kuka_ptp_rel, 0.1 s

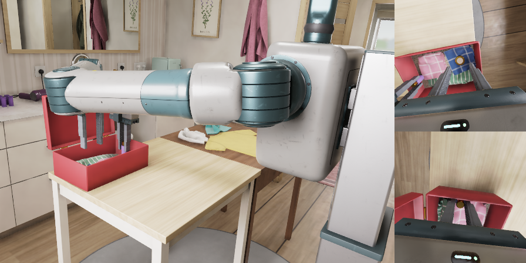R joints 79 1 -82 33 -102 84 120, 796 -61 59, 0 1 -100, -100 -3 0, 25. L joints 83 21 -82 70 82 -92 47, 734 140 145, 0 0 -100, 1 100 0, 54. Torso joints 720. Base. Camera -161 769 534, 55 -78 -30, -80 -59 7

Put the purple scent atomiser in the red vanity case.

R: PTP_REL {A1 -0.14, A2 -0.13, A3 -0.03, A4 -0.32, A5 -0.04, A6 -0.19, A7 -0.18}
R: GRIP(20.0)
